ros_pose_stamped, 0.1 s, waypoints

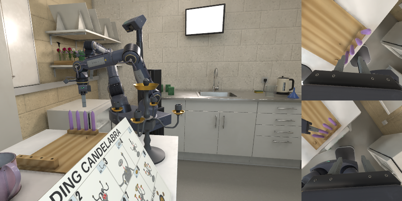R 298 -195 1242, 13 0 -99, -1 -100 0, 60. L 443 8 1097, 0 0 -100, -42 -91 0, 39. Base. Camera 904 1024 1330, -70 -69 -20, -70 72 -1
right_pose: {position: {x: 0.2981, y: -0.1946, z: 1.2424}, orientation: {x: 0.998, y: -0.007, z: 0.065, w: 0.001}}
right_gripper: {position: 0.0596}
left_pose: {position: {x: 0.4427, y: 0.0079, z: 1.0968}, orientation: {x: -0.977, y: 0.214, z: -0.001, w: 0.002}}
left_gripper: {position: 0.0392}
base: {forward: 0.0000, left: 0.0000, turn_left: 0.000}

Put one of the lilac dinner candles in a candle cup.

right_pose: {position: {x: 0.2980, y: -0.1940, z: 1.2425}, orientation: {x: 0.998, y: 0.000, z: 0.063, w: 0.000}}
left_pose: {position: {x: 0.4427, y: 0.0071, z: 1.0903}, orientation: {x: -0.977, y: 0.214, z: -0.001, w: 0.002}}
base: {forward: 0.0005, left: -0.0006, turn_left: 0.000}
